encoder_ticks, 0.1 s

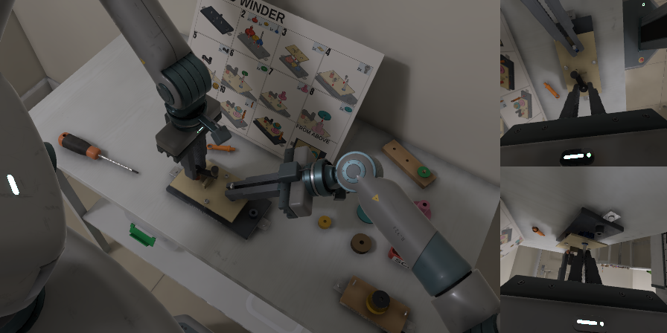R joints 51 34 -71 108 -71 58 -62, 434 45 66, -37 79 -50, -91 -43 0, 6. L joints 114 24 -136 132 -96 50 -171, 433 139 72, 0 0 -100, -100 4 0, 21. Torso joints 675. Base. Camera 79 -203 850, 46 27 -85, 55 -84 3
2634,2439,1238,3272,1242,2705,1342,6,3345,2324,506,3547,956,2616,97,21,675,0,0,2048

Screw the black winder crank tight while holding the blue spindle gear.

2635,2438,1237,3270,1242,2708,1337,0,3346,2323,506,3549,951,2616,95,0,675,0,0,2048
